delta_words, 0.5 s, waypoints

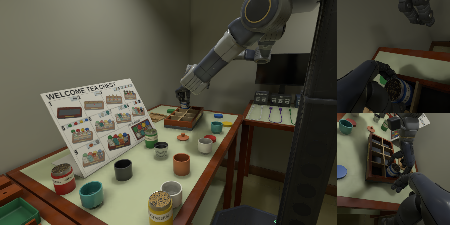R 235 215 1222, 0 100 0, -79 0 -61, 67, tips 15 5 125, 23 88 125, 6 88 125, -10 40 66, -21 39 60. L 95 292 1110, 1 100 0, 39 0 -92, 50, tips 15 -12 125, 24 -77 126, 6 -77 126, -10 -43 56, -22 -42 51. Base. Camera 368, -1 30 95, 100 3 0

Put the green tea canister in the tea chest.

R left 1 near 1 close 1t500500500i500500500m500500500r500500500l500500500 L left 1 up 24 near 3 tipleft 1 open 9t500503500i500494500m500493500r500501506l501503506 B500500500
